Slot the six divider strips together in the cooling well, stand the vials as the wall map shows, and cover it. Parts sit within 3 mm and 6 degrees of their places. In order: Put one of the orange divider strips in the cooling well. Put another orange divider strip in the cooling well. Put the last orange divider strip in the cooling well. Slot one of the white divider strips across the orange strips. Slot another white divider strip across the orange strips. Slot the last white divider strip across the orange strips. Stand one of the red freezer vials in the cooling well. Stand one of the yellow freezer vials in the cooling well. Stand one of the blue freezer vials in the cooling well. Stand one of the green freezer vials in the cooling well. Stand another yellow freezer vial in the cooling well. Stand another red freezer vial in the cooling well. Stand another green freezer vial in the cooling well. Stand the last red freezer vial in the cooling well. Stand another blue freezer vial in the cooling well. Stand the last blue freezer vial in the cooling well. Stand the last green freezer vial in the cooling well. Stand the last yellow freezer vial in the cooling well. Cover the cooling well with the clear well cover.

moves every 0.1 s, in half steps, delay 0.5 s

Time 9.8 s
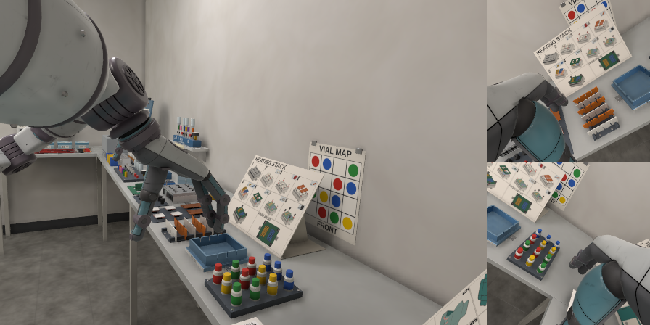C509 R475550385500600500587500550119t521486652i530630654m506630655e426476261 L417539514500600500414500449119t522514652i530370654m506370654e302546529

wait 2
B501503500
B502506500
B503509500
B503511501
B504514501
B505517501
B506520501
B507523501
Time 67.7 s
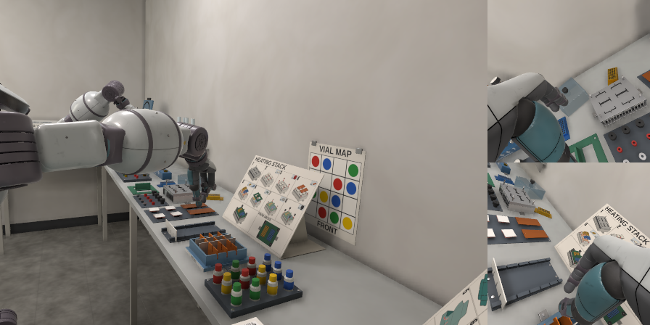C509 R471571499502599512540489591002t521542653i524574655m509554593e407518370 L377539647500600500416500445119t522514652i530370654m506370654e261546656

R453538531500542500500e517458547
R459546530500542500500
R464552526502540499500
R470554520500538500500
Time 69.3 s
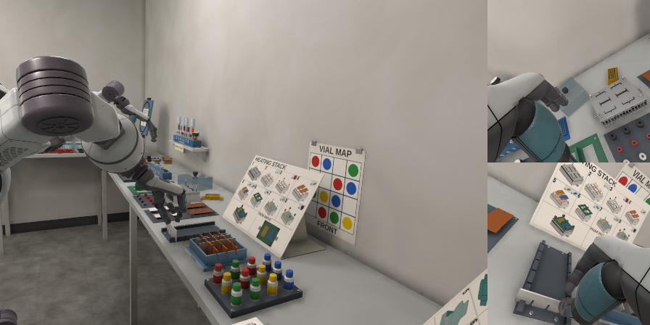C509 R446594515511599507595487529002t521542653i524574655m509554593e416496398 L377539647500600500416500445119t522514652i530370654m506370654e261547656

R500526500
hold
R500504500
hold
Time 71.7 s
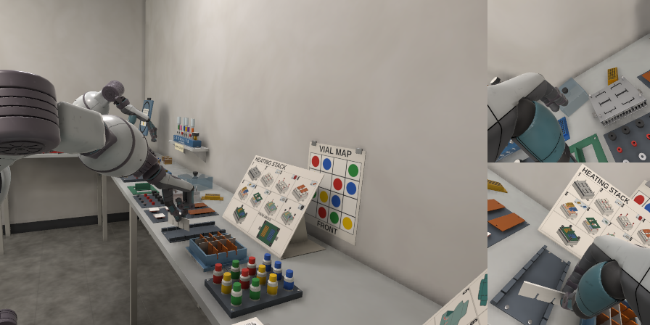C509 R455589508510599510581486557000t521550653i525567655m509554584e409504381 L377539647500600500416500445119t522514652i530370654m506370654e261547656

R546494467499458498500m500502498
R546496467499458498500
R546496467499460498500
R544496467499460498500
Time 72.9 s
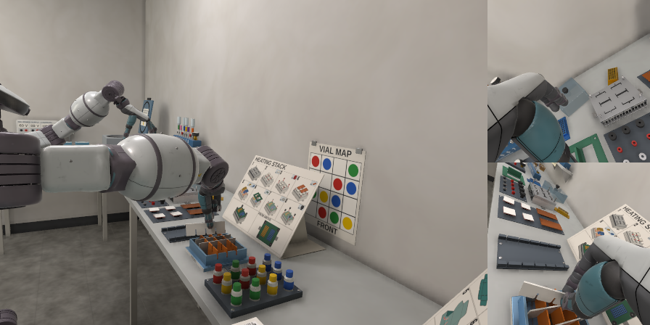C509 R482586488503599514510485598000t521550653i525567655m509556579e408525369 L377539647500600500416500445119t522514652i530370654m506370654e261547656

R521498485497480499500
R514498490498488501500
R507500496498494501500
hold
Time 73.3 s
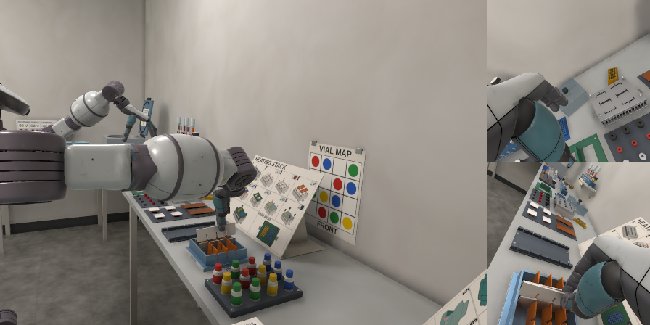C509 R491585482500599514483486598000t521550653i525567655m509556579e414525376 L377539647500600500416500445119t522514652i530370654m506370654e261547656

Rt502510496
hold
R500500500
R502506499498502501500
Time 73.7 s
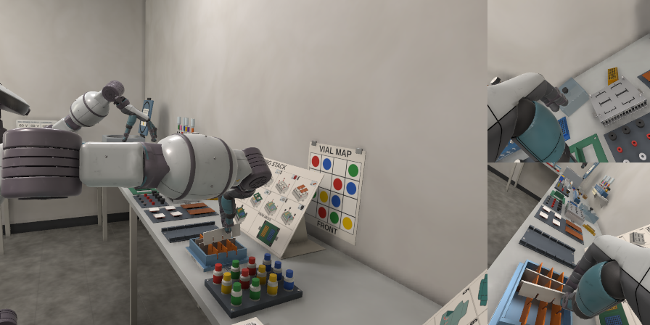C509 R495585479499599514471486595000t521550653i525567655m509556579e419524382 L377539647500600500416500445119t522514652i530370654m506370654e261547656

R502516499497502503500
R502524499495502506500
R503524501
R503518501
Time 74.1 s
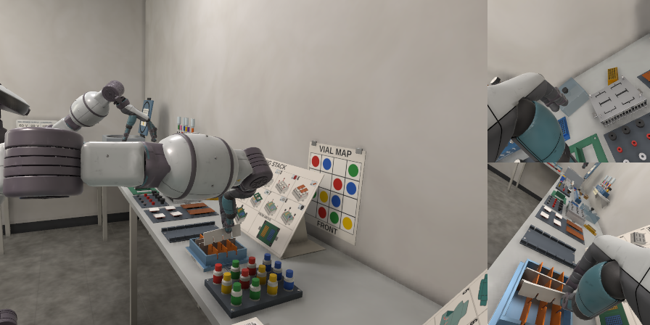C509 R495585479499599513471487595000t522550653i525567655m509556579e419524383 L377539647500600500416500445119t522514652i530370654m506370654e261547656

R500512500
R497508499
R494504495
R495504497
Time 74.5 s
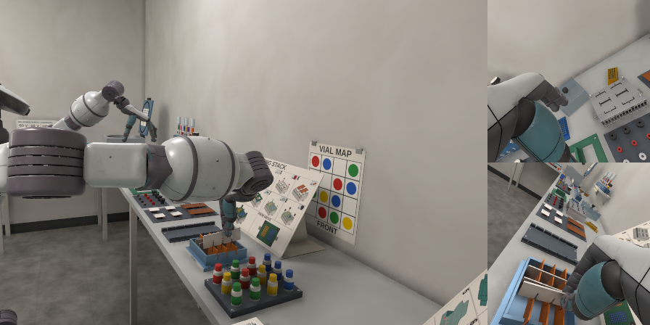C509 R495589479496599511472488595000t522550653i525567654m509556579e420524384 L377539647500600500416500445119t522514652i530370654m506370654e261547656

R500506500497500505500
R503512503496500508500
R508520504495500510500
R507526502496500508500
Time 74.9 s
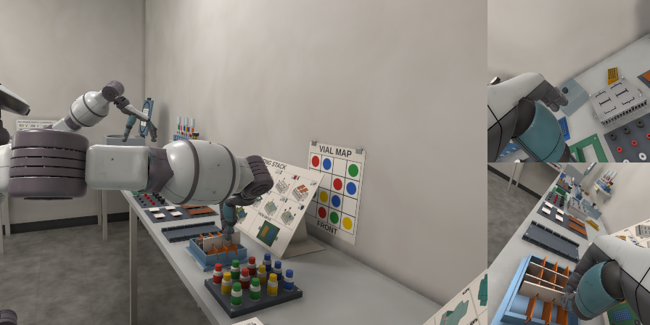C509 R494591478496599511472488595000t522550653i525567654m509556579e420525384 L377539647500600500416500445119t522514652i530370654m506370654e261547656

R505528503
R501524502
R500514500
R500508500
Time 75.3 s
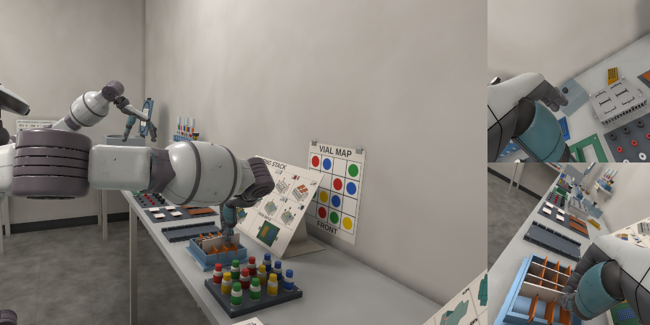C509 R495593478492599509473489596000t522550652i525567654m509556579e421525386 L377539647500600500416500445119t522514652i530370654m506370654e261547656

hold
hold
hold
R500502500
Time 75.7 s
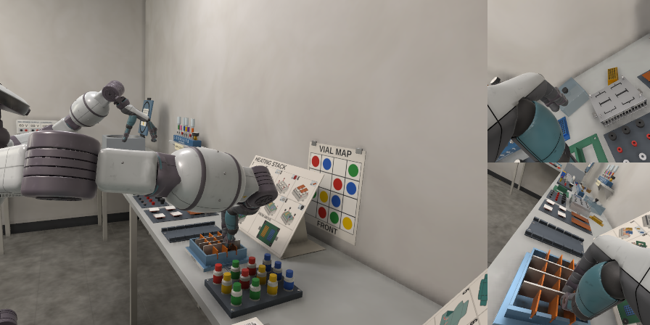C509 R495598479490599508473489596000t522550653i525567654m509556579e423526388 L377539647500600500416500445119t522514652i530370654m506370654e261547656

Rt502508498i501493498
Rt500503499i500498499
R500502500t500499500i500501500
hold
Rt500499500i500501500
Rt500499500i500501500
Rt500497500i499503500
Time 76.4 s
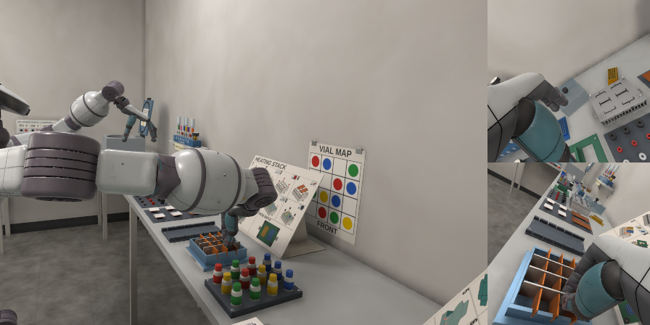C509 R495598479490599508473489596000t521549653i525568655m509556579e423526388 L377539647500600500416500445119t522514652i530370654m506370654e261547656

Rt500496500i499504500
Rm500500502
Rt500497500
R500498500i500502500m500498508
R500488500m500496508
R501476497500502500500m500499508
R505460490500506500500t500499500m500501506
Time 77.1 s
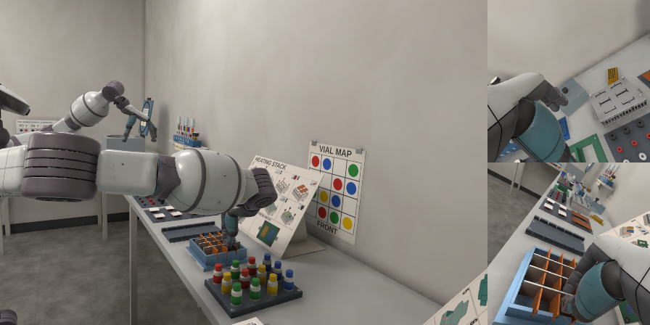C509 R495599479490599508473489596000t521545653i524572655m509556579e423526388 L377539647500600500416500445119t522514652i530370654m506370654e261547656

R511452480500512500500t500497500i499503500m500502505
R519452467499520498500t500493500i499506500m500500503
R528460454499528498500t500493500i499507500
R533470444501534497500
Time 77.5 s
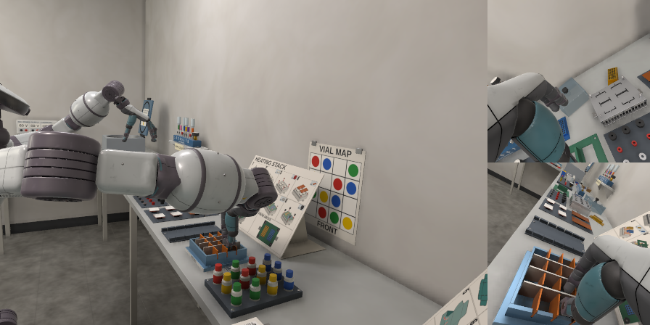C509 R495597479490599508473489596000t521543653i524574655m509553587e423526388 L377539647500600500416500445119t522514652i530370654m506370654e261547656

R536480441501536497500
R537492438501536497500
R538498440501534497500
R535504443501532497500
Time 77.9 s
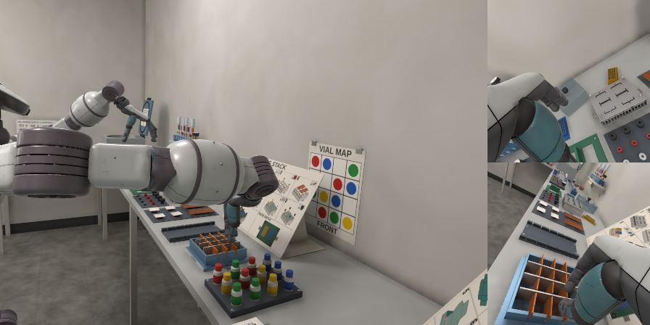C509 R498588474492599509483490598008t521538653i523578655m509554593e419524383 L377539647500600500416500445119t522514652i530370654m506370654e261547656

R532508448499530498500
R525512459499524498500
R520514469499520498500
R511514482499514498500
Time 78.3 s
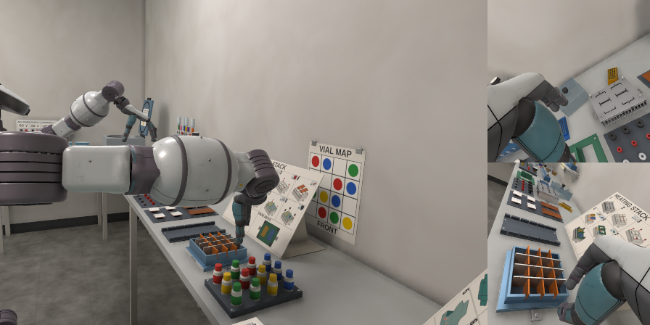C509 R505585464495599511505489599012t521535653i523581655m509554593e414526376 L377539647500600500416500445119t522514652i530370654m506370654e261547656

R505510490499508498500
R501504497
hold
hold
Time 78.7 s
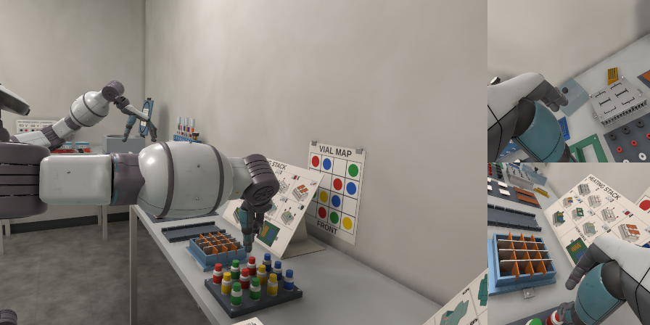C509 R511586453498599512525488596012t521535653i523581655m509554593e410529370 L377539647500600500416500445119t522514652i530370654m506370654e261547656

R501518502
R503536501
R503540501
R502528499
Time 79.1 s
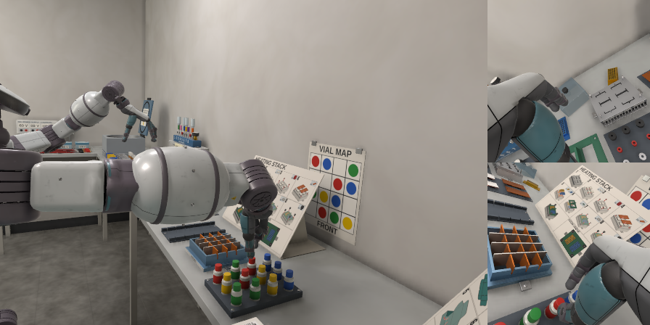C509 R513588450500599512531488594012t521535653i523582655m509554593e409530368 L377539647500600500416500445119t522514652i530370654m506370654e261547656

hold
hold
hold
Rt500503500i500497500
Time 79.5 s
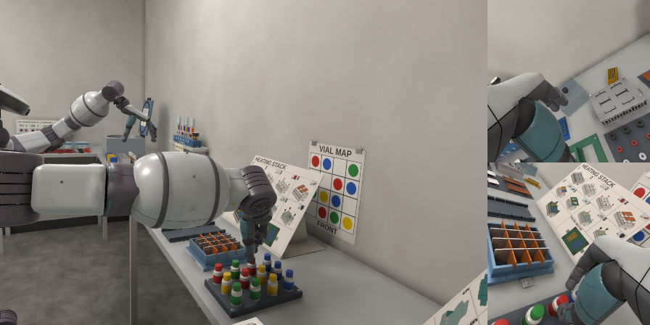C509 R513593451500599512531489594012t521535653i523582655m509554593e409531368 L377539647500600500416500445119t522514652i530370654m506370654e261547656

Rt500504500i500496500
Ri500496500
Rt500503500i500496500
Rt500503500i500496500
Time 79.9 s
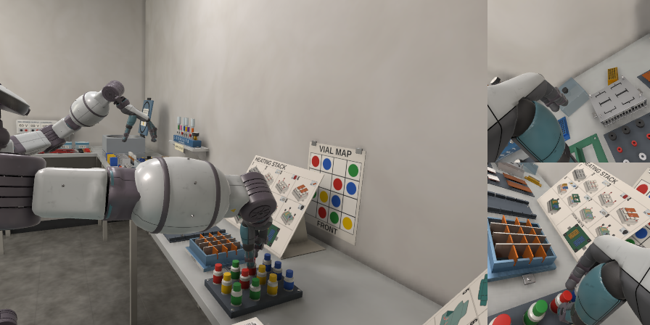C509 R513595451500599512531488594012t521535653i523582655m509554593e410532368 L377539647500600500416500445119t522514652i530370654m506370654e261547656

Ri500496500
Rt500500501
Rt501502499i501496499
R500502500t501507498i501493498m500500497
Rt502511496i502490496m500499496
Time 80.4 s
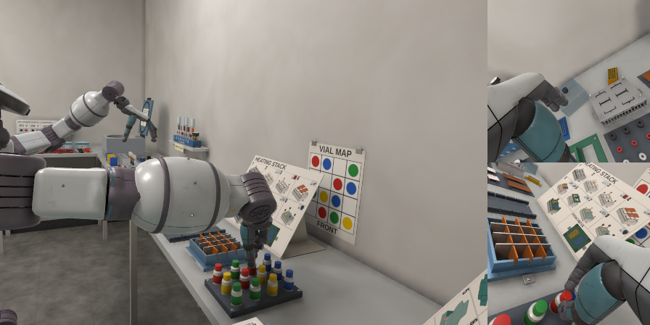C509 R513595451500599512531488594006t521539653i524577655m509554593e409532368 L377539647500600500416500445119t522514652i530370654m506370654e261547656

R500494500t501511497
R500480500t501511497i502490497m500500496
R497458505m500500496
R493438513m500500496
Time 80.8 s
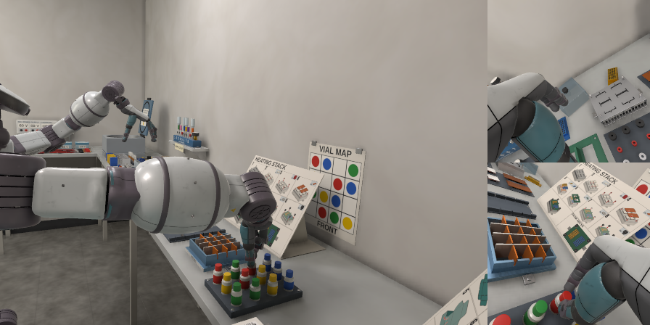C509 R513595451500599512531488594004t521539653i524574655m509554592e409532368 L377539647500600500416500445119t522514652i530370654m506370654e261547656

R485428532i501490497m500500496
R475428560
R465440584m500500496
R459456598
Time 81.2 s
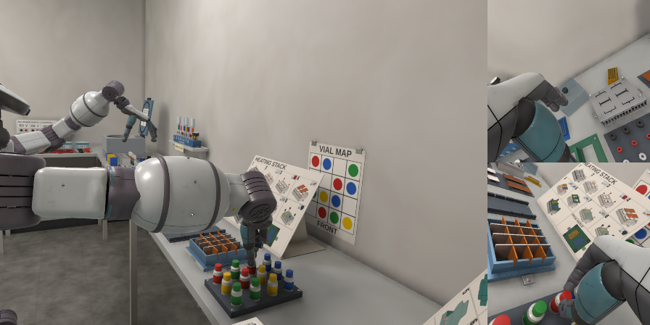C509 R513593451500599512531488594002t521541652i525574654m509553587e409531368 L377539647500600500416500445119t522514652i530370654m506370654e261547656

R455472604e507460523
R454486607m500502498e511458530
R455494604
R457500599
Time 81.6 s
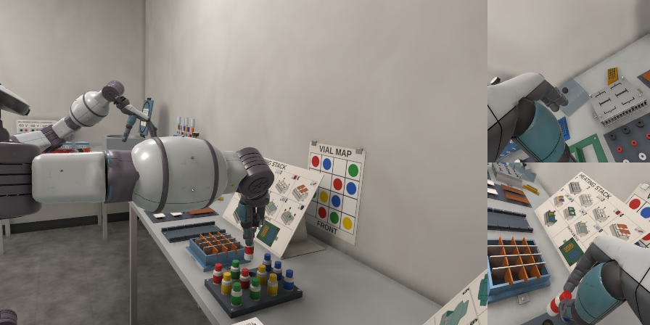C509 R509579459501599512531488594002t521541653i524573654m509554583e409525370 L377539646500600500416500445119t522514652i530370654m506370654e261547656

R463504585
R471506568
R479506548
R487504531
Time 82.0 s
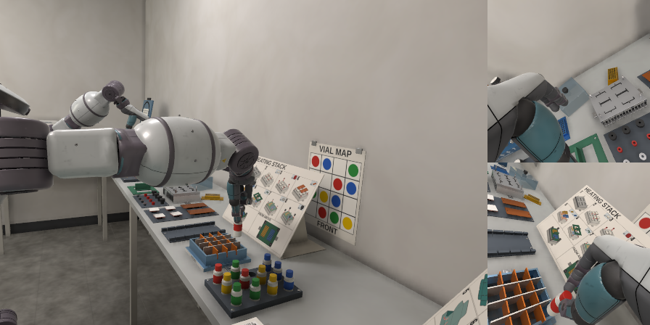C509 R502574478501599512531489594003t521541653i524573654m509554580e411519374 L377539647500600500416500445119t522514652i530370654m506370654e261546656

R493502517
hold
hold
hold
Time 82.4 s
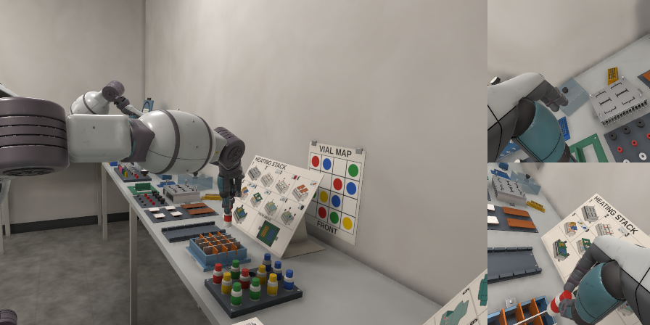C509 R494574497501599512531489594003t521541653i524573654m509555579e414512382 L377539647500600500416500445119t522514652i530370654m506370654e261546656

R499514498
R501528497498500501500
R501544497
R502548499498500501500
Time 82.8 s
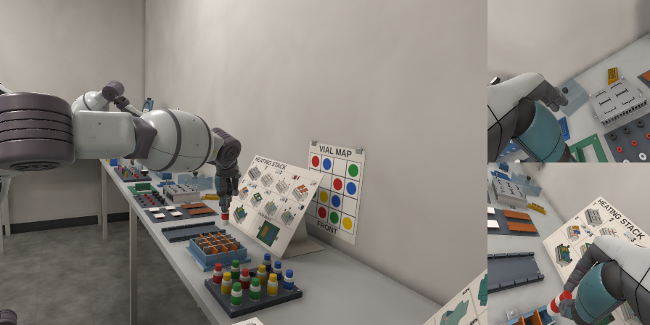C509 R492575500501599512531488594003t521541653i524573654m509555579e414511383 L377539647500600500416500445119t522514652i530370654m506370654e261546656

R500552500
R500548500
R500540500
R500530500
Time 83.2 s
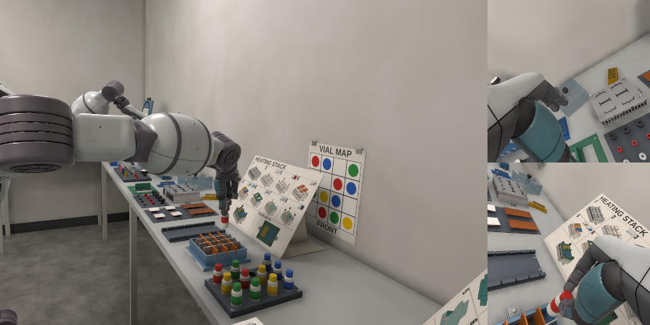C509 R492580499500599511531489594003t521541653i524573654m509555579e415513383 L377539647500600500416500445119t522514652i530370654m506370654e261546656

R500518500
R500508500t502508498i501493498
R500502500t500503499i500498499
R500502500t500499500i500501500
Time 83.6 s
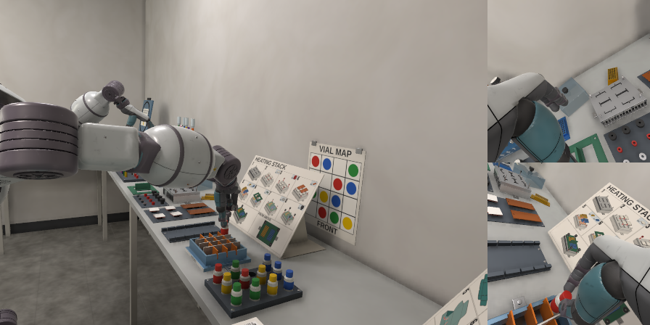C509 R492589499500599511531490594003t521541653i524573654m509555579e417516383 L377539647500600500416500445119t522514652i530370654m506370654e261546656

R500502500
Rt500499500
Rt500499500i500501500
Rt500497500i499503500
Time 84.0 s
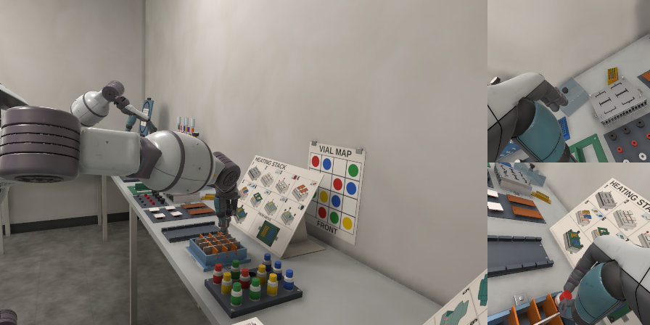C509 R492592499500599511531490594004t521540653i524574655m509555579e417517383 L377539647500600500416500445119t522514652i530370654m506370654e261546656

Rt500496500i499504500
Rt500497500i499504500m500500502
R500498500
R501488497i500502500m500499508
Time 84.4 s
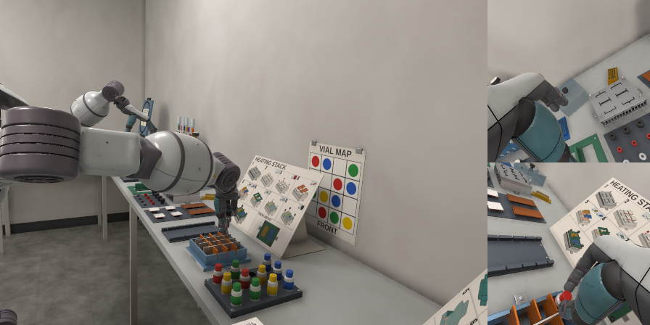C509 R492592499500599511531490594006t521539653i524575655m509555579e417517383 L377539647500600500416500445119t522514652i530370654m506370654e261546656

R504476492m500499505
R510464478i500501500m500500509
R519458459
R531464432m499500506
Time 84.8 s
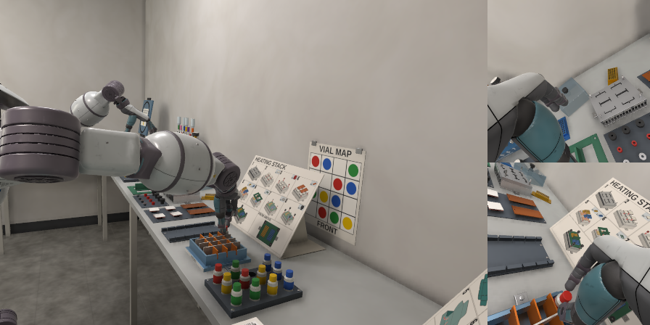C509 R492592499500599511531490594012t521535653i523580655m509555580e417517383 L377539647500600500416500445119t522514652i530370654m506370654e261546656

R538476413
R543488403502500499500
R543498403m500500501
R545508402
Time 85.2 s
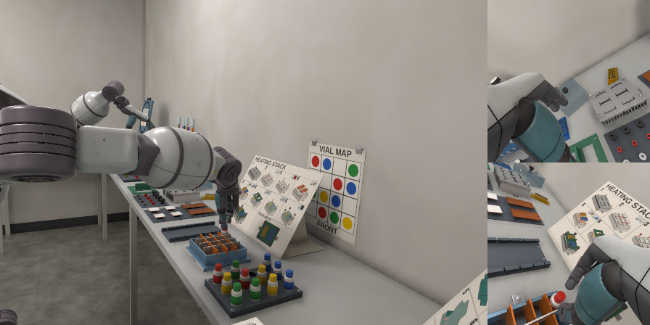C509 R494586495500599511531489594012t521535653i523581655m509554590e415517381 L377539647500600500416500445119t522514652i530370654m506370654e261546656

R546510404
R544512405
R542516405500500500500
R541518410
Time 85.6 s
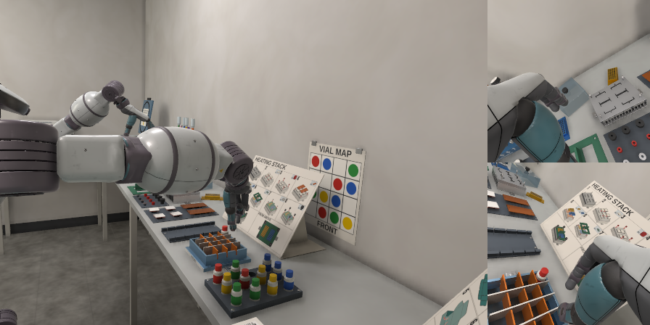C509 R501582479501599512531488594012t521535653i523581655m508554592e412521375 L377539647500600500416500445119t522514652i530370654m506370654e261546656

R537520417
R532516434
R524514449
R517506466
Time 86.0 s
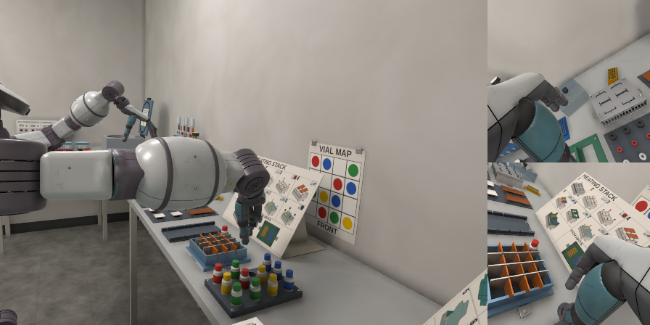C509 R511585457500599512531488594012t521535653i523581655m508554593e410528369 L377539647500600500416500445119t522514652i530370654m506370654e261546656

R508504479
R503502491
hold
hold
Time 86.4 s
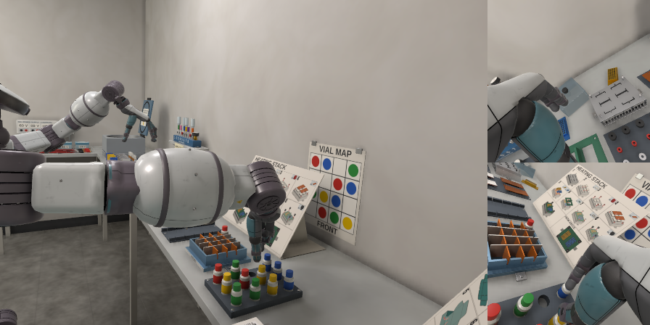C509 R518588442500599513531488594012t521535653i523581655m508554593e410531369 L377539647500600500416500445119t522514652i530370654m506370654e261546656

hold
R501516502
R501530502
R500534500
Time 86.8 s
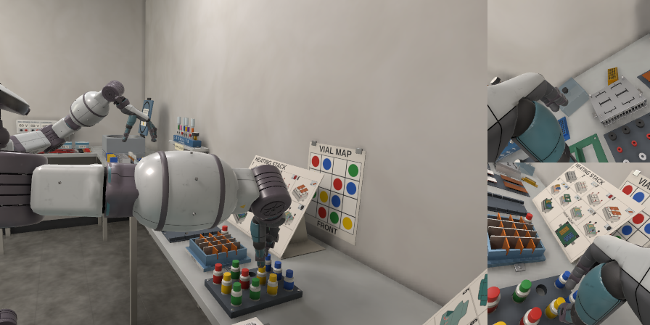C509 R519589439500599512531488594012t521535653i523581655m508554593e410531369 L377539647500600500416500445119t522514652i530370654m506370654e261546656

R502526499
hold
R500504500
hold
Rt500502500i500497500
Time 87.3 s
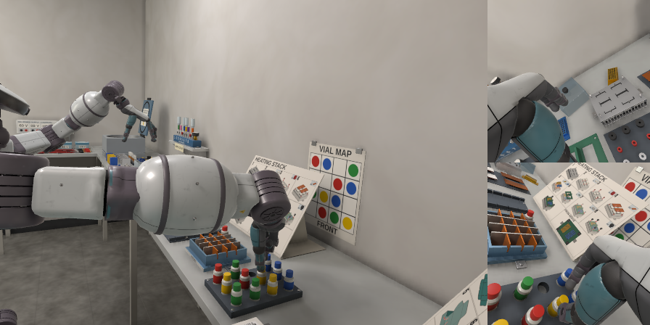C509 R519594440500599512531489594012t521535653i523581655m508554593e410532369 L377539647500600500416500445119t522514652i530370654m506370654e261546656

Rt500503500i500496500
Ri500496500
Rt500503500i500496500
Ri500496500
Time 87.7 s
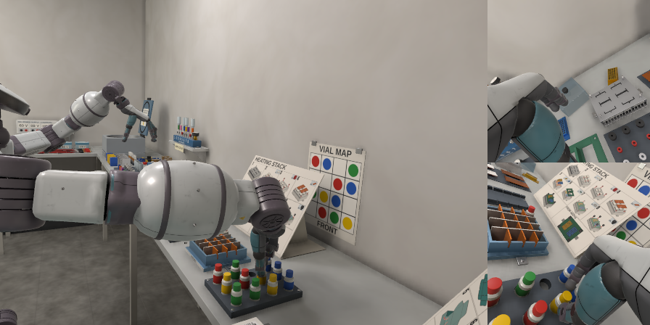C509 R519595440500599512531488594012t521535653i523581655m508554593e411533369 L377539647500600500416500445119t522514652i530370654m506370654e261546656

Rt500503500i500495500
Ri500495500
Rt500501500i500498499
Rt501505499i501494498m500500497
Rt502510497i502491496m500499496
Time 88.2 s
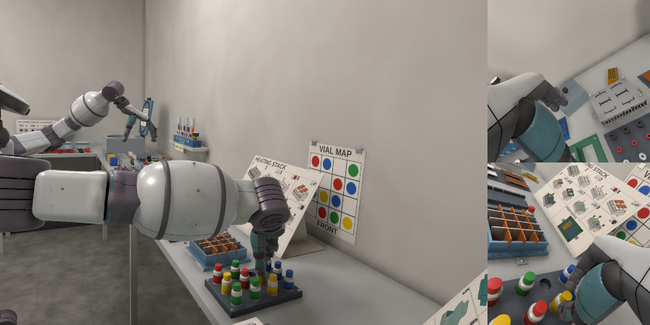C509 R519595440500599512531488594006t521539653i524576655m508554593e411533369 L377539647500600500416500445119t522514652i530370654m506370654e261546656

R500494500t502511497i502490497
R500480500t501511497i501490497m500500496
R499460503i501490497m500500496
R497440505m500500496
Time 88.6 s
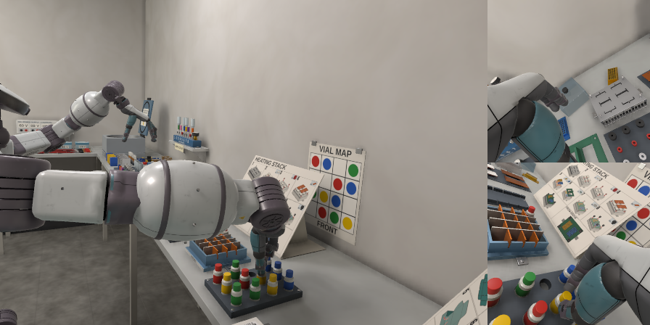C509 R519595440500599512531488594005t521539653i524574655m508554593e411533369 L377539647500600500416500445119t522514652i530370654m506370654e261546656

R492420513m500500496
R485404526
R474406544t502511497m500500496
R461420562
